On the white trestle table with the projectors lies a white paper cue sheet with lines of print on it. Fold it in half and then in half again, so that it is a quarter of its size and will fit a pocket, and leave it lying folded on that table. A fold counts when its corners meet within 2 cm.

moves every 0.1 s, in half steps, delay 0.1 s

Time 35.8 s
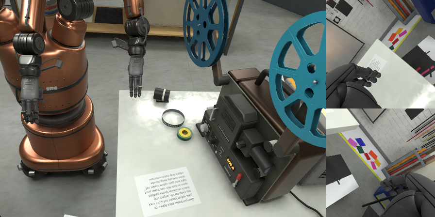C542 R413661411500600500510500400081t513490603i518589604m503590605r489590602e399568496 L489656448500600500490500599081t513510603i518411604m503411605r489410602e466549512

hold
Lt506497501i500497499m500499500
Lt531478501i501492497m500492499r500497499
Lt548452489i503480488m500481496r499489496
Lt542431472i504474481m500470487r497477488
Lt509426461i504477481m500472483r496475483
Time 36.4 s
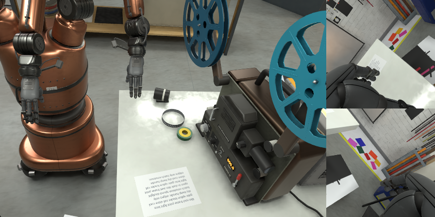C542 R413661411500600500510500400081t513490603i518589604m503590605r489590602e399568496 L489656448500600500490500599076t543490604i519403601m503401604r489406601e466549512

Lt488448469i502486487m500485490
Lt482473485m500492493r498490491
Lt489491495m500496495
Lt493496499i500497497r500498498
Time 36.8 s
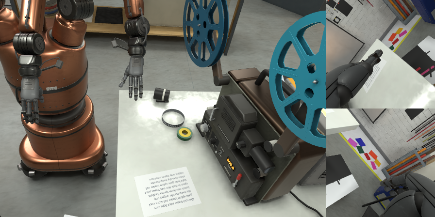C542 R413661411500600500510500400081t513490603i518589604m503590605r489590602e399568496 L489656448500600500489500599027t554418565i522382585m503374589r485380584e466549512

Rt506503501i500503499m500501500 Lt495497499r500499499
Rt531522501i501508497m500508499r500503499 Li501497496r500500499
Rt548548489i503521488m500521494r499511496 Lm500500501r500500499
Rt542569472i504526481m500528489r497523487 Li500500499r500500499
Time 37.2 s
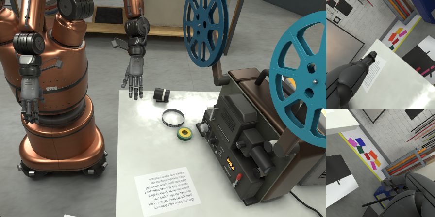C542 R413661411500600500510500400081t523495605i518592603m503592605r489591602e399568496 L489656448500600500490500599025t547413563i522379582m503372585r485378582e466549512

Rt509574461i504522481m500525486r496526483 Lt501500500i500501501m501500500
Rt488552469i502512488m500518487
Rt482527485m501510491
Rt489509495r499504496
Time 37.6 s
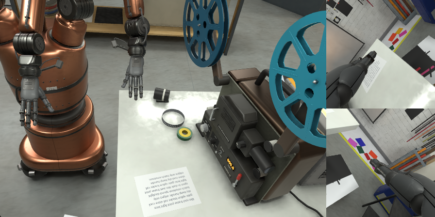C542 R413661411500600500510500400031t560576568i522617586m503624591r486618586e399568496 L489656448500600500490500599025t548413563i523379581m504372586r485379582e466549512

Rt494504499i500503496m500502498 Lt499499500
R500504500t495502499 L500504500
R500516500t497502500r500501498e500516500 L500516500e500516500
R500530500t498501499e501534502 L500530500e498532501
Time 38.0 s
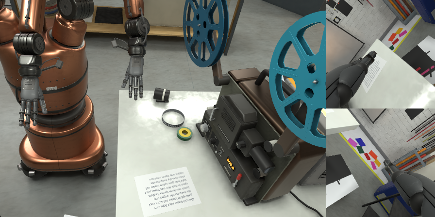C542 R413661411500600500510500400025t548586563i522618585m504629586r485622582e399568496 L489656448500600500490500599025t547413563i523380582m504371585r485378581e467549512

R498542501t500501499e499542498 L498544501e500542500
R498550501r500501499e497542493 L498552501e507546497
R500548500r500502498e498542494 L500548500e506544498
R500542500r500501498e499540498 L500540500e500540500
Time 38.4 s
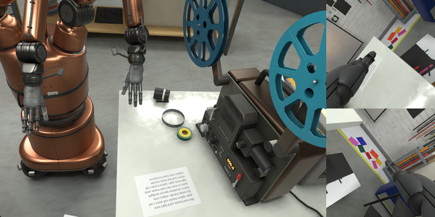C542 R413671411500600500510500400024t547587562i522618585m503629586r485621583e399577495 L489666448500600500489500599025t547413563i523380582m504371585r485378581e468558512

R500540500r500502498e500540500 L498538501e500540500
R498538501r500500499e500540500 L498538501e500540500
R500536500r500499500e501540502 L500538500e498538501
R500536500r500499501e501538502 L500536500e498538501
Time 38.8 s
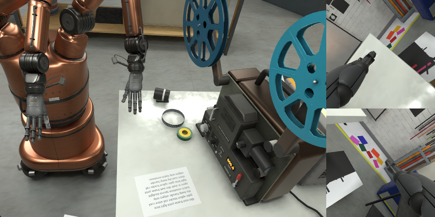C542 R413680411500600500510500400024t547587562i522618585m503629586r485623581e399586495 L489675448500600500490500599025t547413563i523380582m504371585r485378581e468567512

R500532500e500538504 L500530500e495536504
R498520501e501532508 L500520500e491526506
hold
hold
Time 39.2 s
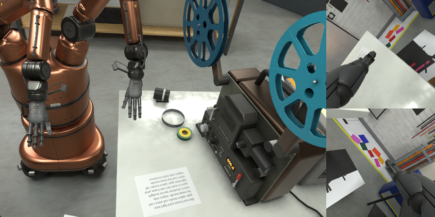C542 R413687411500600501510501400024t547587562i522618585m503629586r485622582e399594496 L489682448500600500489500599025t547413563i523380582m504371585r485378581e467574512

hold
hold
hold
R509510511497486499500 L529506475500496500500
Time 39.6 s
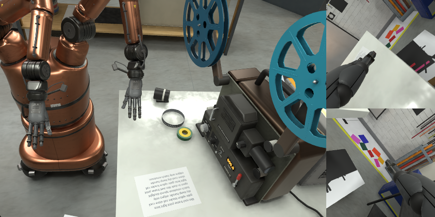C542 R413687411500600500510500400024t547587562i522618585m503629586r485622582e399594496 L489682448500600500490500599025t547413563i523380582m504371585r485378581e467574512

R516520524496472500500 L560512450498492501500
R518518523496466500500 L570516439497490499500
R520512522495466498500 L570516439497490499500
R522510523494466496500 L569514442497490499500
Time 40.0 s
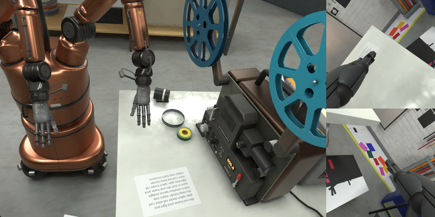C542 R415690415500600498527498404024t547587562i522618585m503629586r485622582e384585482 L499684439500600499485501599025t547413563i523380582m504371585r485378581e472580506

R524512523494466496500 L569514442497490499500
R524514521495466498500 L569514442497490499500
R523516519497466497500 L568514440497490499500
R523518519497466497500 L567516441497492499500
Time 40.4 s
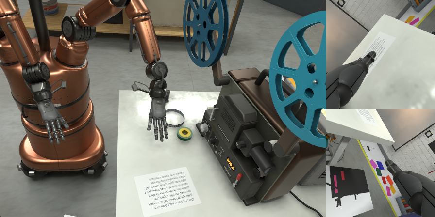C542 R421693419503600494551493414024t547587562i522618585m503629586r485622582e372584469 L515688427500600498477502597025t547413563i523380582m504371585r485378581e476589493

R522518517497466497500 L562520440
R523516514496466495500 L558526440497500499500
R527516513496466495500 L551530438497504499500
R528516510498466496500 L542534440499508498500
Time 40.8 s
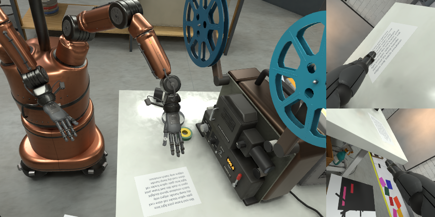C542 R426696423508599492571489430024t547587562i522618585m503629586r485622582e365589460 L529692413500600497474503597025t547413563i523380582m504371585r485378581e479602480

R528516510498466496500 L536534446499508498500
R528516510498468494500 L520520468497506499500
R530516509498468494500 L507504491
R532516509498466494500
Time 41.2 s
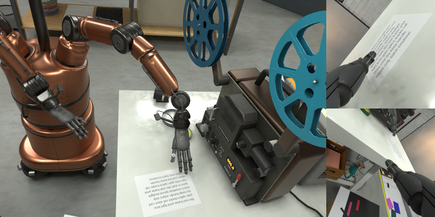C542 R433700425513599493586485451024t547587562i522618585m503629586r485622582e360596451 L537700403500600497479503598025t547413563i523380582m504371585r485378581e481619471

R533516508498466494500 L500498500
R535516505498466494500
R532514504498470496500
R519508503499482498500
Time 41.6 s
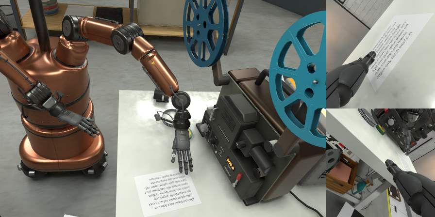C542 R441703427519598495595481476024t547587562i522618585m503629586r485622582e356607443 L537699402501600496480504598025t547413563i523380582m504371585r485378581e481619471

R507502501
hold
hold
R509522501499500492500 L505518502505504491500e504510500
